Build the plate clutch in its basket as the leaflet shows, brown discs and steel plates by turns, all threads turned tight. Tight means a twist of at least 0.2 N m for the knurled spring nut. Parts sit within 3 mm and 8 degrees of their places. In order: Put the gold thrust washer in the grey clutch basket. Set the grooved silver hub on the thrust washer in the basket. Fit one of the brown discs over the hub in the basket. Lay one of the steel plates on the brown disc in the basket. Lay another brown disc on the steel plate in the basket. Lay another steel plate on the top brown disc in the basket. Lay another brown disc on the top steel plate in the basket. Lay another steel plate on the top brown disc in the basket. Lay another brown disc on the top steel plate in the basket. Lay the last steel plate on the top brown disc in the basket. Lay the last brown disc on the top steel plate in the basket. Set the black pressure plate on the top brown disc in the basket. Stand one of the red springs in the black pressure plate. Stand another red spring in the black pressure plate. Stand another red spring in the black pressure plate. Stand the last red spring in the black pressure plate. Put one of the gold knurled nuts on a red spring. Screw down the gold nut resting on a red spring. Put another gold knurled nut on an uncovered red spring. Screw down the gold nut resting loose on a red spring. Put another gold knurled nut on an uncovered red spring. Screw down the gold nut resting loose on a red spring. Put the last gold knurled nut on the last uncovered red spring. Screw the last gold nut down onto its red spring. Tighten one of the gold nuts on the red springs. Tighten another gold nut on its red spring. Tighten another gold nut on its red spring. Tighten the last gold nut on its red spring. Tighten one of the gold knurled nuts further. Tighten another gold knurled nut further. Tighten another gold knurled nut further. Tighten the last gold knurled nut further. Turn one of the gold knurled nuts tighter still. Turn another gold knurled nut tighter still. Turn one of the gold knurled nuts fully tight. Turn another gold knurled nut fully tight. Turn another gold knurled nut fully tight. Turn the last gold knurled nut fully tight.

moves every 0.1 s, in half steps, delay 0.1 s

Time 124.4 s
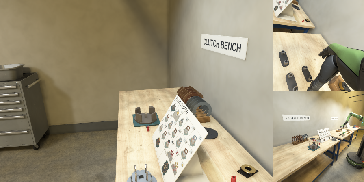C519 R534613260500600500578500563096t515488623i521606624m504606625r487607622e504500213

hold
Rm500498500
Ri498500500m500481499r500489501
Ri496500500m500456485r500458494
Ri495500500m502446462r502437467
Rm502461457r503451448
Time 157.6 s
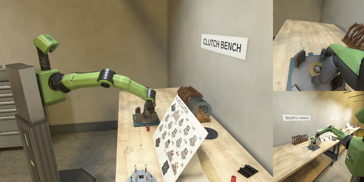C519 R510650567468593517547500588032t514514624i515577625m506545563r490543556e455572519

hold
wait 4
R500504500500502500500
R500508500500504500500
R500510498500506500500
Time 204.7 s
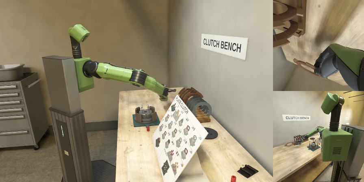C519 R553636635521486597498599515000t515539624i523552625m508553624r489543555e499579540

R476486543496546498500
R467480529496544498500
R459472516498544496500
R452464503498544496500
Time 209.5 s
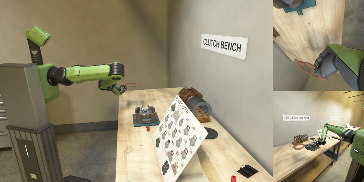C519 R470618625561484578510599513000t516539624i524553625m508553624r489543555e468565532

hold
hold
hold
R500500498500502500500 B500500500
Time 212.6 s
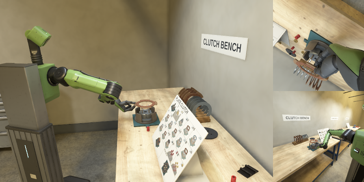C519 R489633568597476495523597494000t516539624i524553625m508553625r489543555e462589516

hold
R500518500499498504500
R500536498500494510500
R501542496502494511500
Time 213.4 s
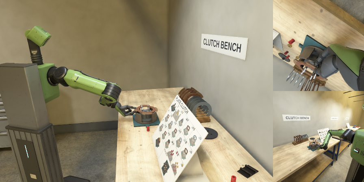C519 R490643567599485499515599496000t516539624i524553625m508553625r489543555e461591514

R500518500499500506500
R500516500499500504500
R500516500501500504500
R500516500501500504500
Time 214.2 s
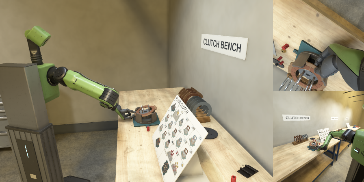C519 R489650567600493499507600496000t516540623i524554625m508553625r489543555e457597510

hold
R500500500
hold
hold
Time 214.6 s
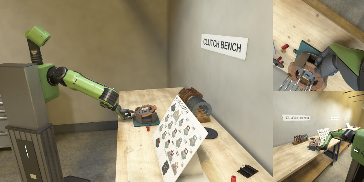C519 R489650567600493499507600496000t517541623i524554626m508553625r489543555e457597510

hold
hold
R500500500500500500500
hold
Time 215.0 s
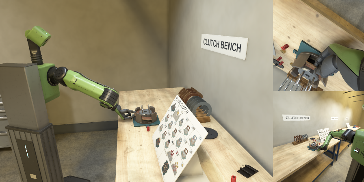C519 R489650567600493500507600496000t516539624i524554625m508553625r489543555e457597510

hold
R500498500
hold
Rt500512495i499496498m499495497
R502498500t500501500i500499500m500499500
R504498501t500499500i500501500m500501500
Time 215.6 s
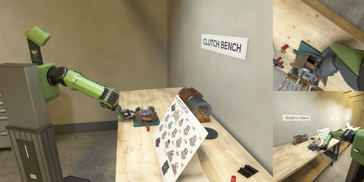C519 R489650567600494500506600496000t516539624i524554625m508553625r489543555e457597510

Rt500498500i500503500m500503500
R496496501t500497500i500504500m500504500
R484496501500498502500t500495500i500506500m500506500r500499502
R472496498501498504500t499497500m499505500r501498506
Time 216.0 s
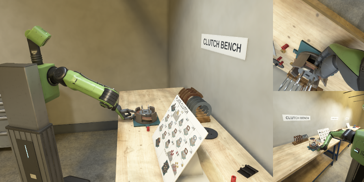C519 R489650567600493500507600496005t516536624i524557626m508556625r489543555e457597510

R468494498501498504500i499502500r501497506
R476496499r500498506
R488498500r500499505
R498500500500500500500
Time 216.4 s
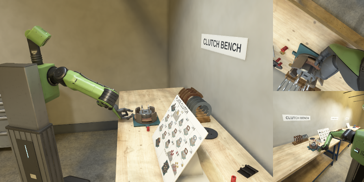C519 R484649567600496501504600497013t515533624i524561626m507561625r490540562e457598509

R500500500m500500501
Rr500500501
R497488504505502497500
R494468511518508493500
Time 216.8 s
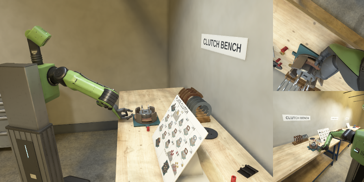C519 R483649567600496501504600497013t515533624i523561626m507561626r490540566e457597509

R496448518531514488500
R504434521542522482500
R518430520547530479500
R532438515551534478500
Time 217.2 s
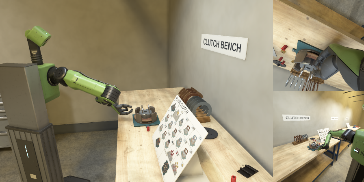C519 R483639569599489490512598516013t515533624i523561626m507561626r490540566e460593513

R545446509552536476500
R554452507550536475500
R558456506550536477500
R558460504550536477500
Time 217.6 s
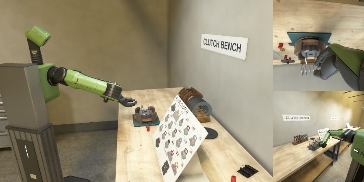C519 R491628571590483460536583544013t515533624i523561626m507561626r490540566e462592518

R561460500550536477500
R562462496550536477500
R560462496551536478500
R560462494551534478500
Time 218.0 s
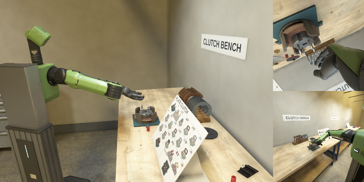C519 R503620570573490432561556556013t515533624i523561626m507561626r490540566e463592521

R559464492550534477500
R558464487550534477500
R556464485551534478500
R554464485551534478500
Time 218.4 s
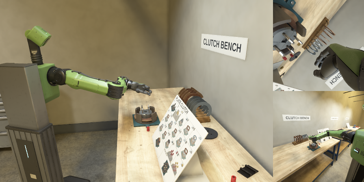C519 R515613567552509415582523552013t515533624i523561626m507561626r490540566e464592524

R552466484551534478500
R551468482551534478500
R549468479551534478500
R546468477550534475500
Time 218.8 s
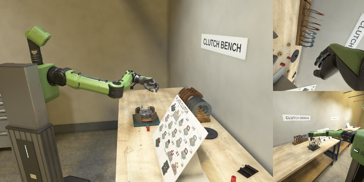C519 R526607563533536412594493532013t515533624i523561626m507561626r490540566e465592528

R544468476550534475500
R541468478550534477500
R539470477551534478500
R537472477550534477500
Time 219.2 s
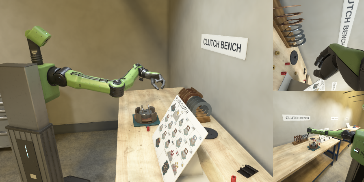C519 R535601559519562424596470500013t515533624i523561626m507561626r490540566e466591532

R536472475550534477500
R532474474550536477500
R530474473550536477500
R530474475550536477500
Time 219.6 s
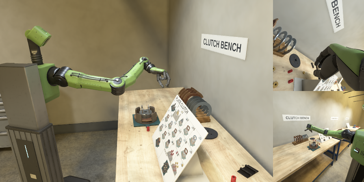C519 R542596555514584448585463464013t515533624i523561626m507561626r490540566e467588536

R528474475550536477500
R524476474550538477500
R522476474549538479500
R522476474549538479500
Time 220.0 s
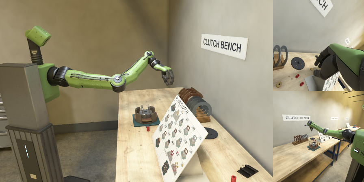C519 R548592550519595477565470430013t515533624i523561626m507561626r490540566e468585539

R520476473549540479500
R518478473549540481500
R516480473548540483500
R513482474546538485500
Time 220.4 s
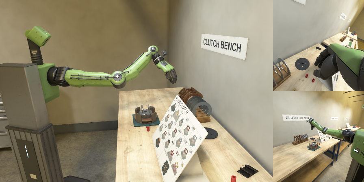C519 R553587546530595505539493408013t515533624i523561626m507561626r490540566e469580541

R511486478539534488500
R508490483530526492500
R504494491519516496500
R501498496509508498500
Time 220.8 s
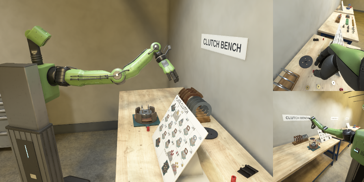C519 R556584542541588523516518403013t515533624i523561626m507561626r490540566e469575541

hold
hold
hold
B501500498
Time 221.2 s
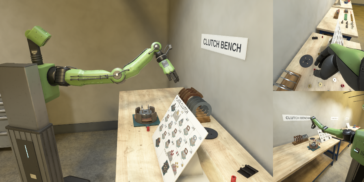C519 R556584541543587525512522403013t515533624i523561626m507561626r490540566e469575541

B502500489
B505500476
R500498498 B508500462
R501498496 B511500450
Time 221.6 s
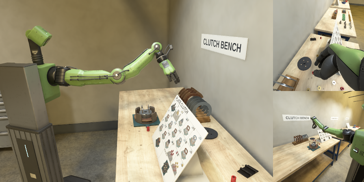C519 R556584533544587523508522403013t515533624i523561626m507561626r490540566e469575538

R501500496 B513499439
B515499431
B516499426
R498498498 B517499423
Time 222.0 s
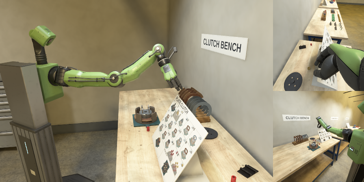C519 R553584499547587515491522403013t515533624i523561626m507561626r490540566e469574521

B517499422
B517499423
B516499427
B515499434
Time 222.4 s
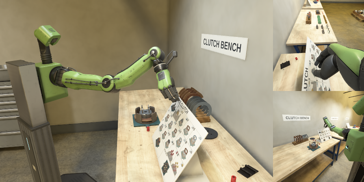C519 R540583458549587504469522407013t515533624i523561626m507561626r490540566e463574499

R501500502 B512499443
B510499454
R500500504 B507500467
B505500481
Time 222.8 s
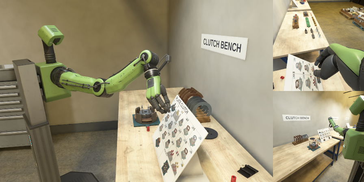C519 R527584432550587496455522413013t515533624i523561626m507561626r490540566e456574483

R502500505 B503500495
R502500505 B509500510
B521500527
R506500508 B535501544
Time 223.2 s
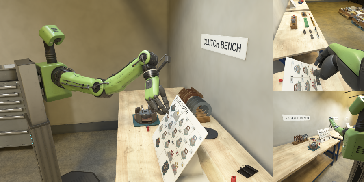C519 R528583433550587496455523414013t515533624i523561626m507561626r490540566e456575482

B546502558
R509502514 B554503568
R501498510498500501500 B558504571
B559504572
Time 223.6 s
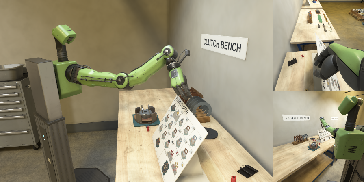C519 R563584479550587505470522407013t515533624i523561626m507561626r490540566e480575510

B555503567
B549503558
B539502548
R495498492 B527501532
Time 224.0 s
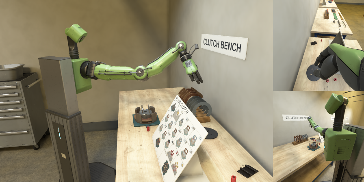C519 R591584536548587513488521403013t515533624i523561626m507561626r490540566e505575552

B513501514
R494496484
hold
hold
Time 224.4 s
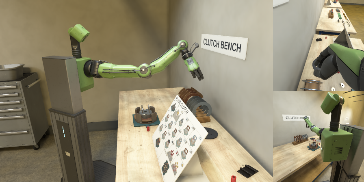C519 R596584547547587515492521403013t515533624i523561626m507561626r490540566e511575566

hold
hold
hold
hold
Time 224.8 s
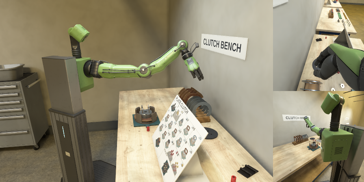C519 R596584547547587515492522403013t515533624i523561626m507561626r490540566e511575565

hold
hold
R496504478494498504500
R491510448490496510500
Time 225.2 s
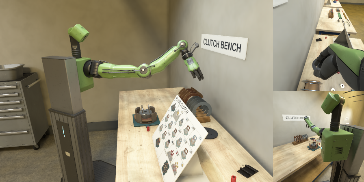C519 R595584547547587515492521403013t515533624i523561626m507561626r490540566e511575565

R485514418484496514500
R483518402480494516500
R483518398478494516500
R483516404482494514500
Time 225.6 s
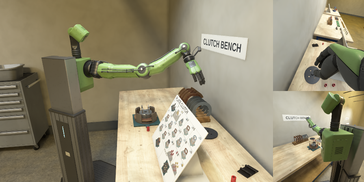C519 R592587529537593506495509401013t515533624i523561626m507561626r490540566e509573559

R485512424486496510500
R489510448490498506500
R494504474
R498502492
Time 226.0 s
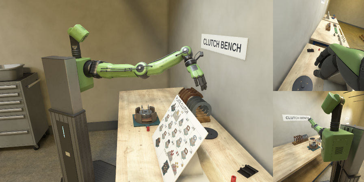C519 R589590514530595499497500400013t515533624i523561626m507561626r490540566e507571554

R500500500500500500500
hold
B500500501
B500500511
B500500529
